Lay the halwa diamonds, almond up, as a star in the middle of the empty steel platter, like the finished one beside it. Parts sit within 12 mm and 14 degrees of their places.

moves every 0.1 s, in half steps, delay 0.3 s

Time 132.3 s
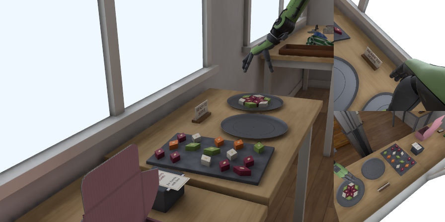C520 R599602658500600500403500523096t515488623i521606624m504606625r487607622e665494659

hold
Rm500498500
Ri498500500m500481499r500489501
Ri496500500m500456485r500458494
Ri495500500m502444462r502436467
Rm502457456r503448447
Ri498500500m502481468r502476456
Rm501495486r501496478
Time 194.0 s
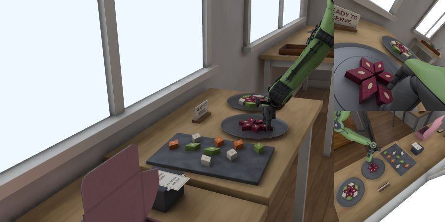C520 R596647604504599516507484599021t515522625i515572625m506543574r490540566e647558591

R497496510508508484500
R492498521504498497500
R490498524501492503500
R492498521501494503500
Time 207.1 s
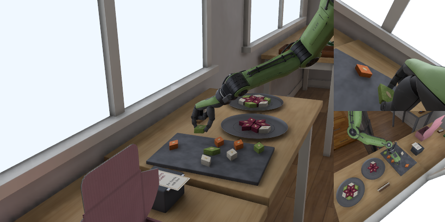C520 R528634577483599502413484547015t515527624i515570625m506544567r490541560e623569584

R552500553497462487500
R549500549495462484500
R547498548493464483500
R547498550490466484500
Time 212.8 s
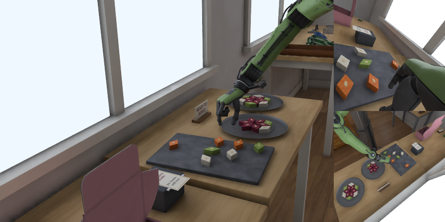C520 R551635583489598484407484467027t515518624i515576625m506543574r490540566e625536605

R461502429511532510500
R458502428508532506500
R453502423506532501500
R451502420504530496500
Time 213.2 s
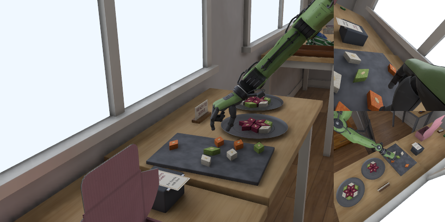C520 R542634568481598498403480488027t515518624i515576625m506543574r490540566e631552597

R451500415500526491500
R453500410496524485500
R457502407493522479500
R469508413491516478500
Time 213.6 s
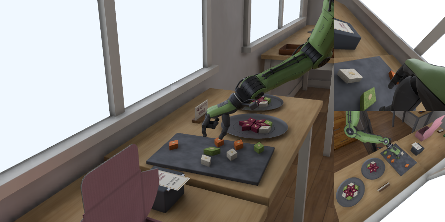C520 R534635554482598505402481506027t515518624i515576625m506543574r490540566e632570583

R482512428492510480500
R494510459495506488500
R499504484
hold
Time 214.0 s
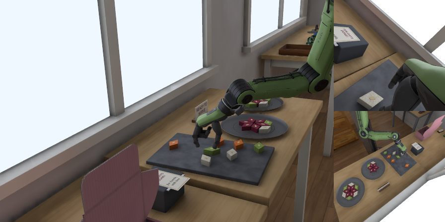C520 R526636534498600500402498521027t515518624i515576625m506543574r490540566e621587556

R500500500500500500500
R500500500
R500504500
R502524501497500501500
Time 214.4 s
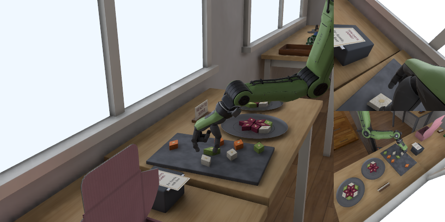C520 R526637532500600499402500522027t515518624i515576625m506543574r490540566e620588553

R501544503496500500500t500505500i500496500
R501546503496500500500t500506500i500495500
R499532502497500501500i500495500
R500516500t500504500i500495500
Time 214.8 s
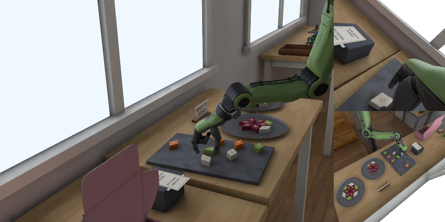C520 R526640532500600498402500522027t515518624i515576625m506543574r490540566e620588553

Rt500504500i500495500
Ri500495500
R500500500t501500500i500498500
Rt500504499i501494498m500500499r500500499
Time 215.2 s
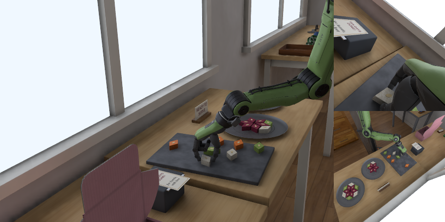C520 R526646532499600497402500522018t515524624i515570626m507543574r490540566e621588552

Rt500505499m500500497r500500497
R500496500t500507499i501493499
R502476501502500501500m500500497r500500497
R504454511505500503500m500500497r500500497
R513448542510498507500m500500497
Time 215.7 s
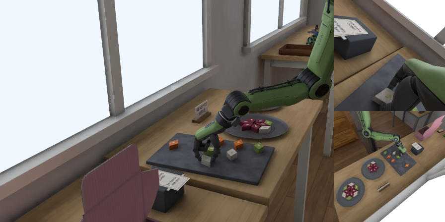C520 R526646532499600497402500522016t515524624i515568625m507543573r490540565e620588552

R525454575515494514500m500500497r500501498
R541474597515488514500
R549488603514486512500
R554498603512482508500m500501499r500501499
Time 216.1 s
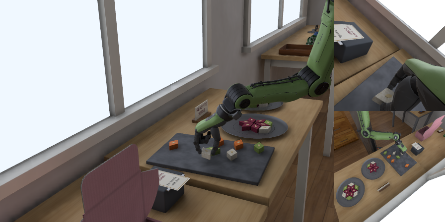C520 R527637538496600502402496521016t515525624i515568626m507544569r490540561e624584562

R553498600509480504500
R551498595506478501500
R546498592503476495500
R542500590501474489500
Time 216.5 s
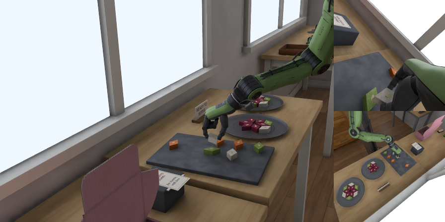C520 R536635557488599510401487511016t515525624i515568626m507544567r490541560e631572581

R539500588499472484500
R533500586495472482500
R527500585492474480500
R527500585491476482500
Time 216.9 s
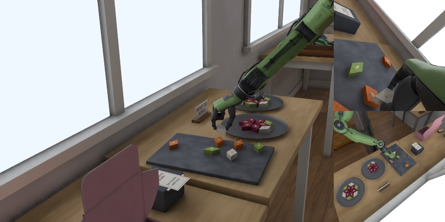C520 R545635576489599510401489493016t515525624i515568626m507544567r490542559e629547600

R531500585491478487500
R541500588488482492500
R555498588488484496500
R569498586491484500500
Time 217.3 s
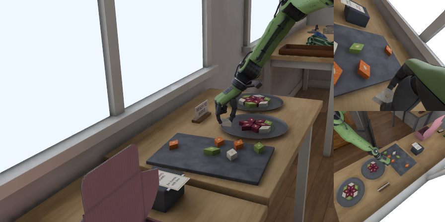C520 R552635594500600504403501475016t515525624i515568626m507544567r490542559e618528606

R580498582492486503500
R590500576495488506500
R595500565497488505500
R601504553500488504500
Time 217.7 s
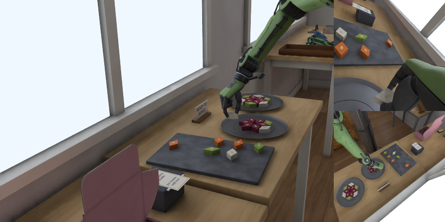C520 R562635612504600497407502462016t515525624i515568626m507544567r490542559e620528607

R601508539503488504500
R589518518506490501500
R571524502508494497500
R540518495
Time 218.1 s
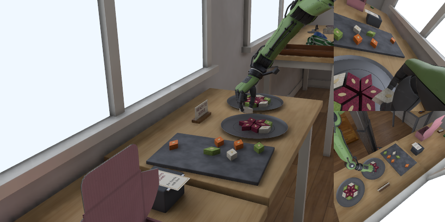C520 R582635626500600494411498454016t515525624i515568626m507544567r490542559e629533606

hold
hold
hold
hold
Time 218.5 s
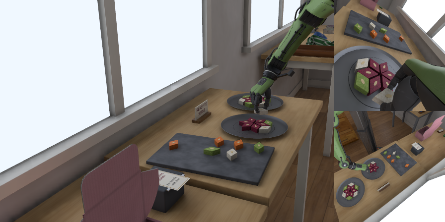C520 R597639629500600498413500450016t515525624i515568626m507544567r490542559e636536605

hold
R502526496511500505500
R503552495521500511500
R504550493521500511500
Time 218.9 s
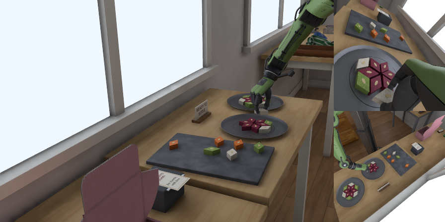C520 R597639629501600498413500450016t515525624i515568626m507544566r490542559e636535605

R502532496514500507500t501505499i500495499
R500514500t500502500i500498500
R500504500500500504500t500499500i500501500
R503496504491498513500t500498500i500502500
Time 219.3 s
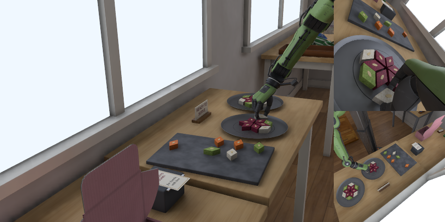C520 R597647628495599510413501450016t515525624i515568626m507544566r490542559e640540602

R504490504483498525500t500497500i500504500
R506488505482500531500t500497500
R506488501486502533500t500499500i500503500m500500502r500500501
R495492493490502520500m500499504r500499504
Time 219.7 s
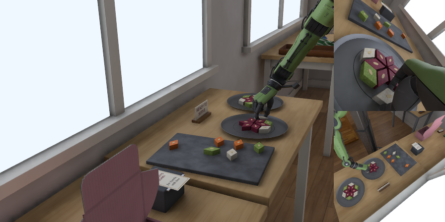C520 R597648629488599508414493450019t515523625i515569626m507544567r490542559e641544601

R484496488495500506500i500500499m500499505r500499505
R479498489m500499505
R484500492500498500500r500499502
R492500494
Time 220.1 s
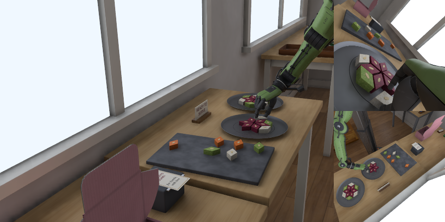C520 R596646628470595499416473452022t515521625i515573626m507544569r490541562e639555595

hold
hold
Rr500500501
Rm499500501
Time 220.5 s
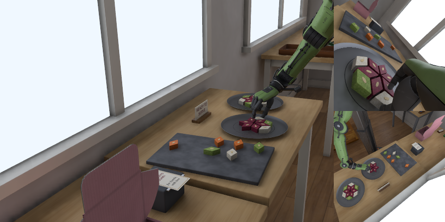C520 R593646626470595498417473451021t515521625i515572625m507543573r490540565e639554595

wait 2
R499474502491496496500
R491452504484492492500t500496500i500504500
R455446496487490491500
R421456479491490491500i500503500
R401470457496490491500
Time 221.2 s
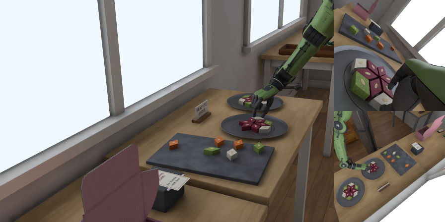C520 R593642627472596494417473451021t515521625i515572625m506543574r490540566e639553596

R401486439498492490500
R407496427503494490500
R413498419504496491500
R421500412506500492500
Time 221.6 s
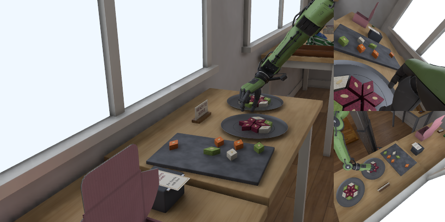C520 R578635621479597487419476447027t515518625i515576625m506543574r490540566e633543602

R428500406509502491500
R441502403512506495500
R453500405514508498500
R467498410515512501500
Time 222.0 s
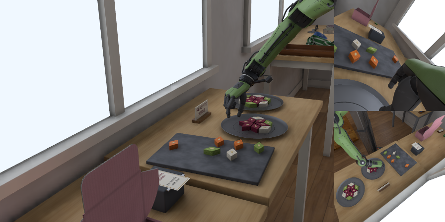C520 R561635603486599491418483445027t515518625i515576625m506543574r490540566e626535605

R477498415516514504500
R487500418516516508500
R491498420515518510500
R495498420515520510500
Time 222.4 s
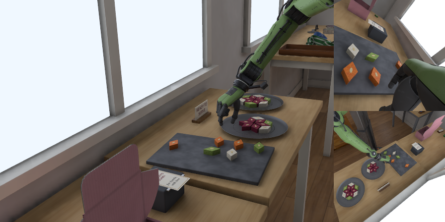C520 R552635585488599502415490449027t515518625i515576625m506543574r490540566e622532606

R494500417515520510500
R495500415514518507500
R494500414513518502500
R494502414511516496500
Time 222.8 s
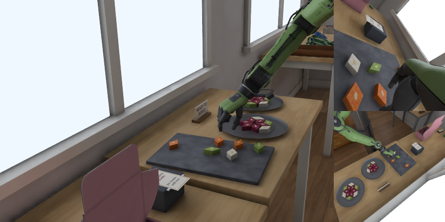C520 R550634568482597514409490459027t515518625i515576625m506543574r490540566e629543602

R495504415507514490500
R502508425504510488500
R508512439502506487500
R509510464500502491500
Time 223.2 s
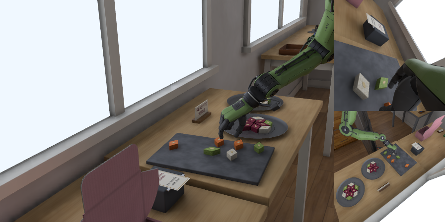C520 R549635549486596525404493471027t515518625i515576625m506543574r490540566e641571580

R504506487
hold
hold
hold
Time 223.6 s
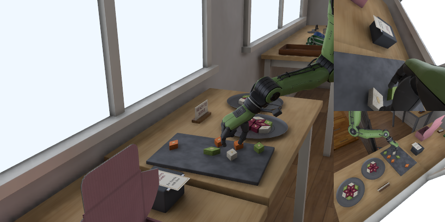C520 R550636541493596526404500474027t515518625i515576625m506543574r490540566e641579570

hold
R502524501498500499500
R502546501t500506500i500496500
R500548500496500498500
R500532500t500506500i500496500
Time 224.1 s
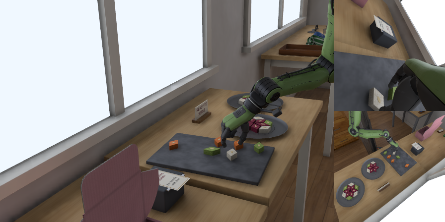C520 R550636541492596526404500474027t515518625i515576625m506543574r490540566e642579569

R500516500t500505500i500496500
Rt500505500i500496500
Rt500504500i500496500
Rt500500499i499500500
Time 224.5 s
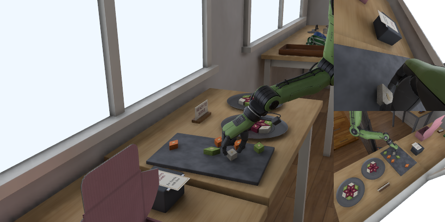C520 R550645541493597524404500474020t515523625i515573625m506543574r490540566e642581566

Rt500504499i500496499m500501499
Rt501505499i501495499m501500497r500500497
hold
Ri500495499m500500497r500500497
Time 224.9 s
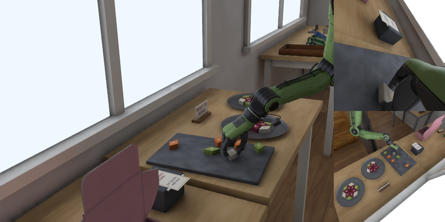C520 R550645541493597524404500474016t515526624i515571625m506543574r490540566e642582566

Rt500505499m500500497r500500497
Rm500500497
R499500502i501495499m500500497r500501498
hold
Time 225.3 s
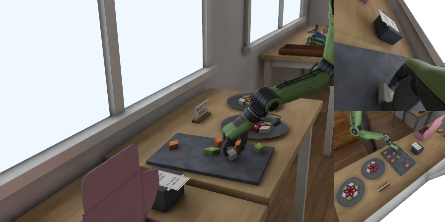C520 R550645541493597524404500474015t515527624i515570625m506543570r490540562e642582566

hold
Rm500501499r500501499
R500488500
R499464502502500501500
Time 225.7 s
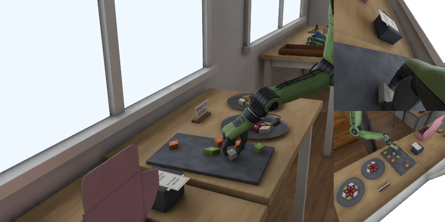C520 R550645541493597524404500474015t515527624i515570625m506543567r490541560e642582566

R503452521504500504500
R506452555505498507500
R511466581505496507500
R510480592502494505500
